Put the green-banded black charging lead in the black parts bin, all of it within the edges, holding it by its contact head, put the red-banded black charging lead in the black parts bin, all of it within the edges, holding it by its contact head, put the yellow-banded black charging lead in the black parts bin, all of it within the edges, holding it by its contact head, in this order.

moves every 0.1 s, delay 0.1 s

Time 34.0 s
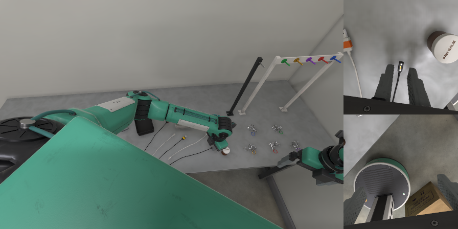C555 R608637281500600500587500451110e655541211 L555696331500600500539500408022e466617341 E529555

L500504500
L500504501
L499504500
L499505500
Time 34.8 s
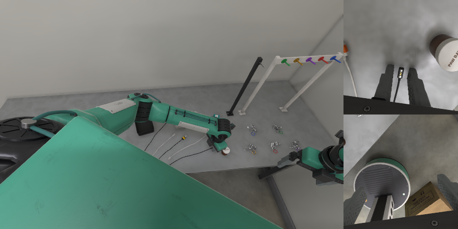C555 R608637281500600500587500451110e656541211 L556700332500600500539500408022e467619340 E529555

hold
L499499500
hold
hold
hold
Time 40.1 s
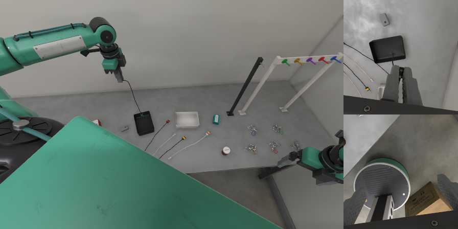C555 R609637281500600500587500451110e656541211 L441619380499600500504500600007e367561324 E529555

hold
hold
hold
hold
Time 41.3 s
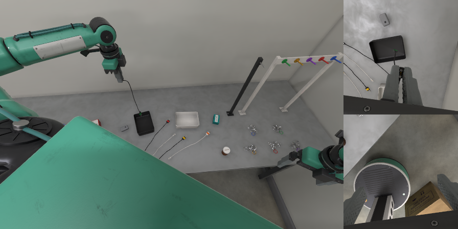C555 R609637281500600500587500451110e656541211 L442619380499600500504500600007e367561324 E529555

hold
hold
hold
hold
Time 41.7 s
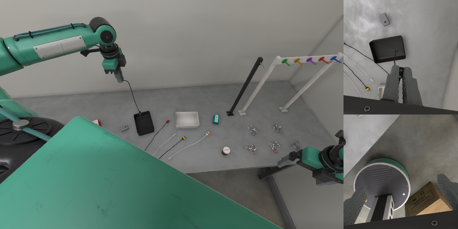C555 R609637281500600500587500451110e656541211 L442619380499600500504500600007e367561324 E529555

hold
hold
hold
hold
hold
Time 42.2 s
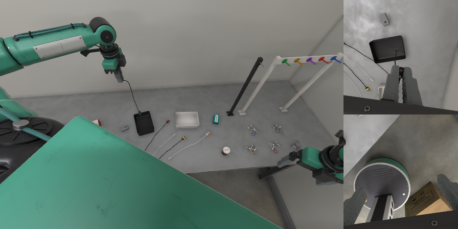C555 R609637281500600500587500451110e656541211 L441619380499600500504500600007e367561324 E529555

hold
hold
hold
hold
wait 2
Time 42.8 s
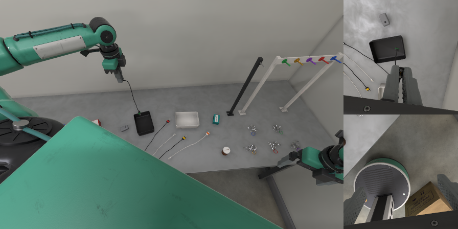C555 R609637281500600500587500451110e656541211 L441619380499600500504500600007e367561324 E529555

hold
hold
L498515500500500499500
L495530502499500499500
L494534503
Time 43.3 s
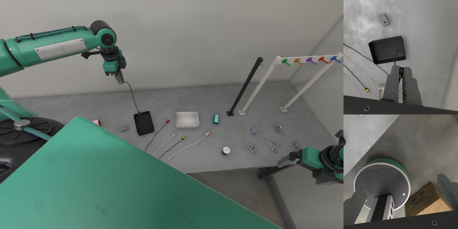C555 R609637281500600500587500451110e656541211 L441624380500600500504500600007e367561324 E529555

L498528502500501500500
L514518498501508500500
L532508493501515500500
L540505490501520500500
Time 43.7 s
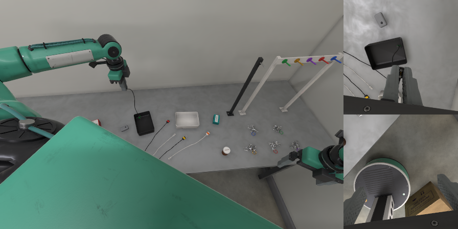C555 R609637281500600500587500451110e656541211 L444635380500600499513501599007e369564326 E529555

L540507489500523500500
L537512489500526500500
L532516489500529499500
L519520489500530499500e512511509
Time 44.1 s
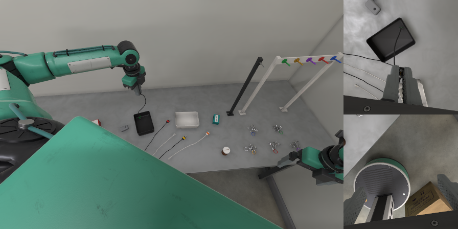C555 R609637281500600500587500451110e656541211 L460639376500600499547501588007e377573334 E529555

L506523489501531500500e506506504
L498525486501532500500e500504499
L493526484500532500500
L492527485500532500500
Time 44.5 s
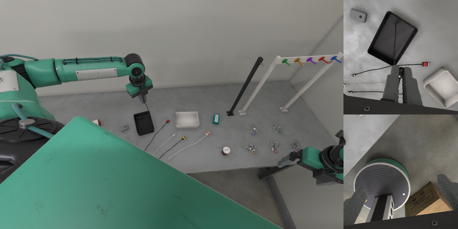C555 R609636281500600500587500451110e656541211 L463650371500600500582500557007e380576335 E529555

L494527488500532499500
L495525493500532500500
L495522500500532500500
L492521505501532500500
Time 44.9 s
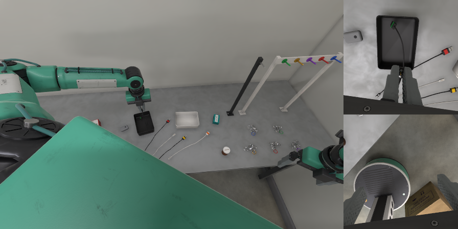C555 R609636281500600500587500451110e656541211 L461661368500600499599501512007e379578334 E529555

L489520507501532500500
L488518509501532500500
L489519509500532500500
L493521508500533500500
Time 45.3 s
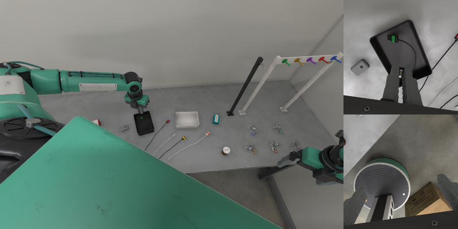C555 R609636281500600500587500451110e656541211 L456670372499600500594500465007e379580334 E529555

L500521508501533500500e510507507
L508520509501532500500
L514520511501531500500
L515525510500526500500
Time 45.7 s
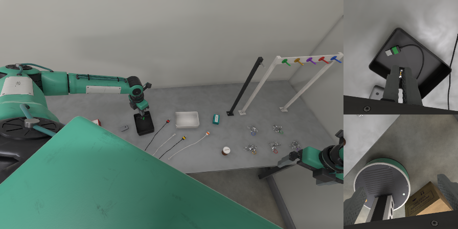C555 R609636281500600500587500451110e656541211 L457680376499600500566500425007e383583336 E529555

L512530508500519500500
L506530504501511500500
L502524501
L499512498
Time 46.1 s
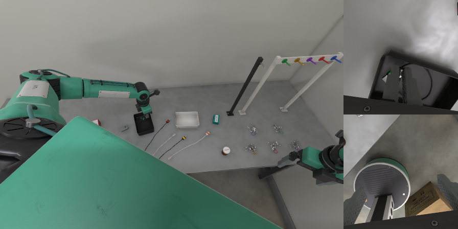C555 R609637281500600500587500451110e656541210 L461692379499600500546500411007e391591339 E529555

L499503498
hold
hold
hold
hold
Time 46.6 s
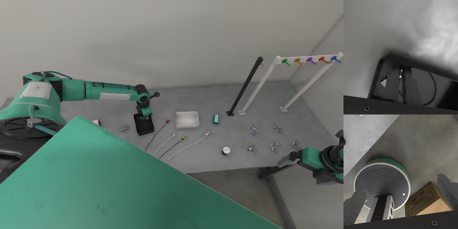C555 R609636281500600500587500451110e656541211 L461695379499600500546501411007e392593339 E529555

L501499499
hold
L501499499
hold
hold
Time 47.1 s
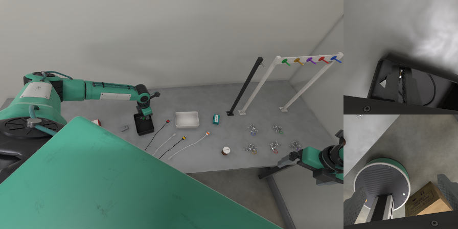C555 R609636281500600500587500451110e656541211 L462695379499600500546501411007e392593339 E529555

hold
L500499499500500499511
hold
hold
hold
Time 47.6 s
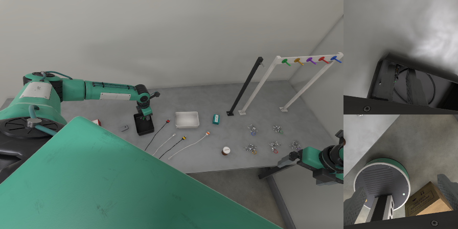C555 R609636281500600500587500451110e656541211 L462695379500600500546500411018e392593339 E529555

hold
hold
L499496499
L499484499499500500500
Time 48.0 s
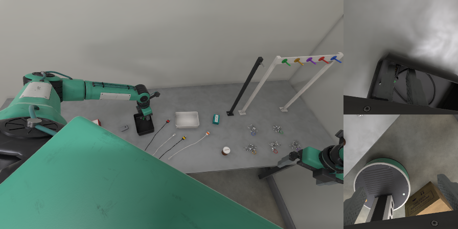C555 R609636281500600500587500451110e656541211 L462695379500600500546500411018e392593339 E529555

L500471499499503500504
L500461493500516500500
L499459484500530500500
L498471472500538500500e487480497
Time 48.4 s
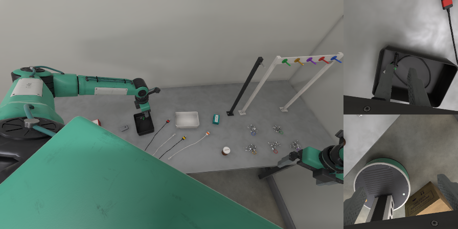C555 R609636281500600500587500451110e656541210 L462682377500600500531500405022e388588338 E529555

L498485461500543500500
L498494455500545500500
L497498453500545500500
L497500454500544500500
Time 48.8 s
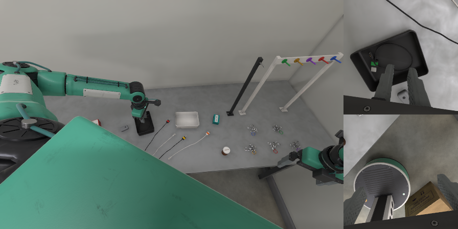C555 R609637281500600500587500451110e656541211 L461676361500600500468500405022e382581336 E529555

L498500454500544500500
L498499454500545500500
L497499455500544500500
L497501454500545500500
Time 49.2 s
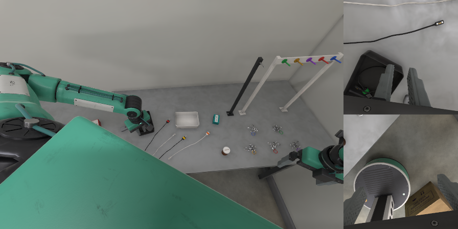C555 R609637281500600500587500451110e656541211 L460676341499600500416500446022e378579333 E529555

L498504455500544500500e501501501
L498512459500544500500e505506503
L499521465500543500500
L498531475499535500500
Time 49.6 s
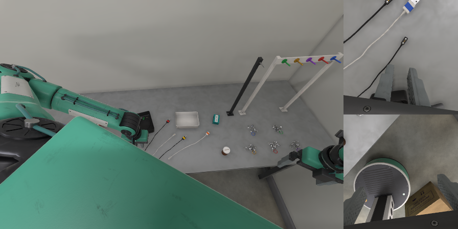C555 R609637281500600500587500451110e656541211 L459680323499600501400499510022e378580333 E529555

L499534486499524500500
L499530494500512500500
L500522498
L499512499
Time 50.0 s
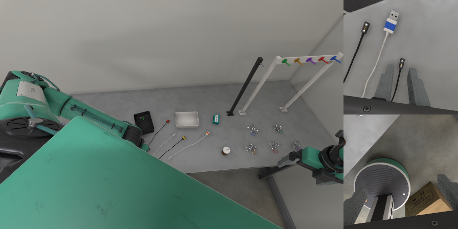C555 R609637281500600500587500451110e656541211 L459693318499600500408499539022e383588334 E529555

hold
hold
hold
L500501499500500499500
L499503499
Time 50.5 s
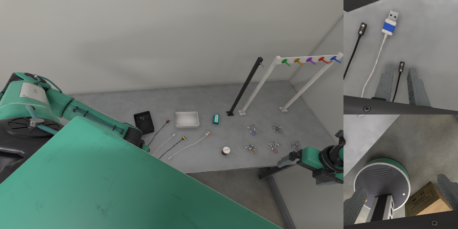C555 R609637281500600500587500451110e656541211 L459695318499600500408499539022e384589334 E529555

L498504499500500499500
L499505498
L499505498
L500505499
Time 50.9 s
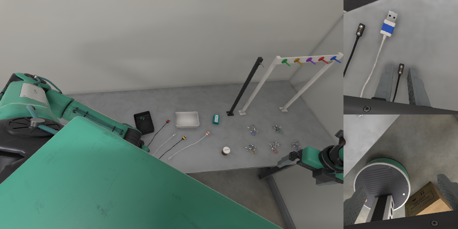C555 R609637281500600500587500451110e656541211 L458697318501600500408500539022e384590333 E529555

L500505500
L500505499
L500505499
L500499499
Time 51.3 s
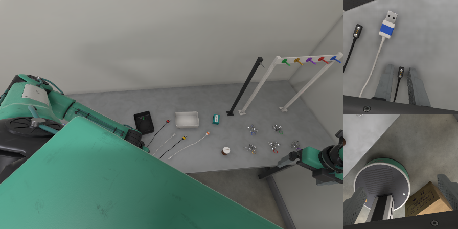C555 R609637281500600500587500451110e656542211 L458700318500600500408500539022e384591333 E529555

hold
hold
hold
hold
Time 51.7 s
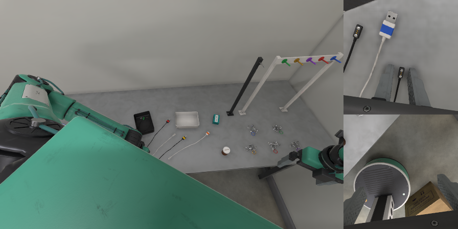C555 R609637281500600500587500451110e656541211 L458700318500600500408500539022e384591333 E529555

hold
L499500499500500500478
hold
L500499499
hold
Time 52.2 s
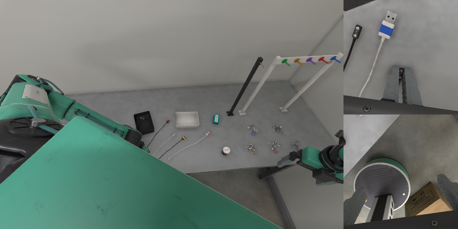C555 R609637281500600500587500451110e656541211 L458700318500600500408500539006e384591333 E529555

hold
hold
L507483511
L514465524
L519454531
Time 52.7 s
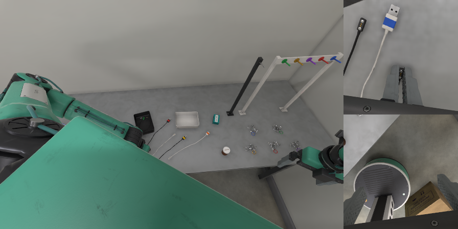C555 R609637281500600500587500451110e656542211 L461695321501600500408501539007e384590334 E529555

L521450534
L522447535
L522446534
L521446534
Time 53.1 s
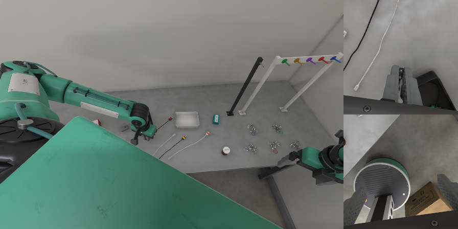C555 R609637281500600500587500451110e656541211 L469673336501600500408501539007e384581338 E529555

L521446534500500501500
L521446534
L520446533500501500500
L515446531500506500500e510482512
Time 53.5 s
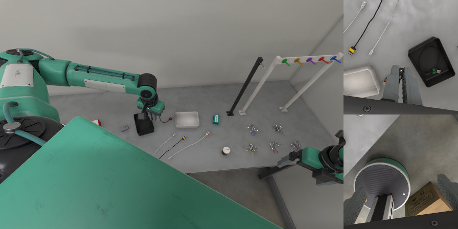C555 R609637281500600500587500451110e656541211 L479650351500600500408500539007e388575343 E529555

L507446527500512500500e508480509
L494452518500514500500e496482500
L481461509500513500500e484483491
L475473500500512500500
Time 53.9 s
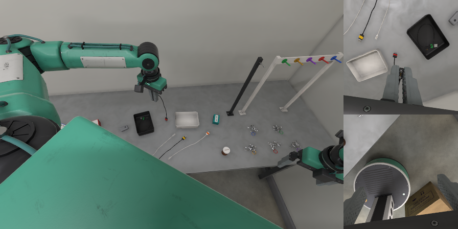C555 R608637281500600500587500451110e656541210 L479629361500600500416500554007e389567345 E529555

L473482495500510500500
L473489492500509500500
L473492491500509500500
L470494488500509500500
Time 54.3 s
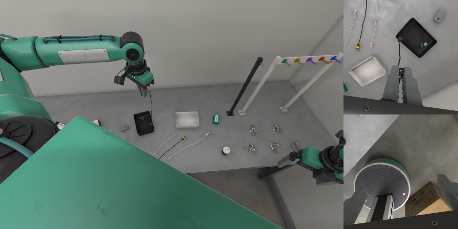C555 R609637281500600500587500451110e656541211 L468621359500600500425501566007e379562337 E529555

L466495486500510500500
L463496484500511500500
L465497485500511500500
L478498490500507501500
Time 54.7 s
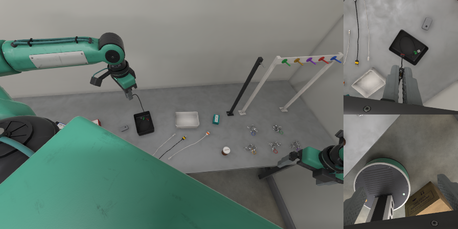C555 R609637281500600500587500451110e656541211 L453620353500600500436501577007e368558325 E529555

hold
L501499500
L501499500500500500500
hold
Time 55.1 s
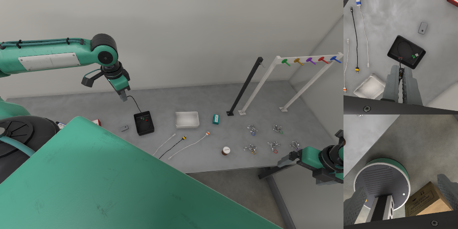C555 R609637281500600500587500451110e656541211 L450620352500600499440500580007e364556319 E529555

hold
hold
hold
hold
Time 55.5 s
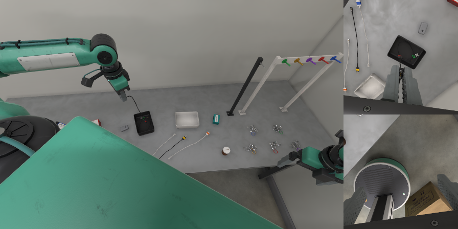C555 R609637281500600500587500451110e656541211 L450619352500600500440500580007e364556319 E529555

hold
hold
hold
hold
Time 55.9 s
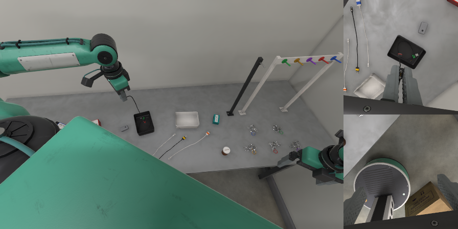C555 R609637281500600500587500451110e656541211 L450619352500600499440500580007e364556319 E529555

hold
hold
hold
hold
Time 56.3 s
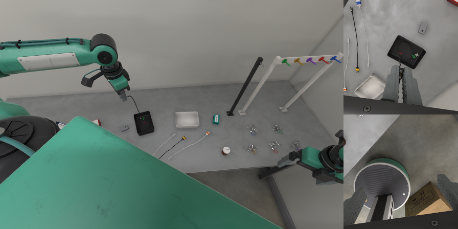C555 R609637281500600500587500451110e656541211 L450619352500600500440500580007e364556319 E529555

hold
hold
hold
hold
